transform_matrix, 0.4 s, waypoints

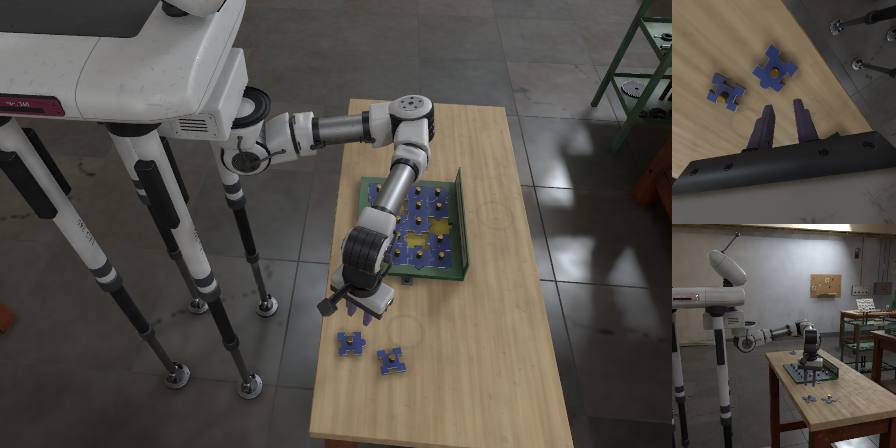R 513 -310 66, 0 1 -100, -86 50 0, 26. Base. Camera 510 -759 916, -6 62 -78, 100 9 0
matrix: -0.504 -0.864 0.000 0.513 -0.864 0.503 0.007 -0.310 -0.006 0.003 -1.000 0.066; gripper: 0.026
base: 0.000 0.000 0.000

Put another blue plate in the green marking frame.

matrix: -0.518 -0.855 0.001 0.497 -0.855 0.518 -0.001 -0.345 0.001 -0.002 -1.000 0.046
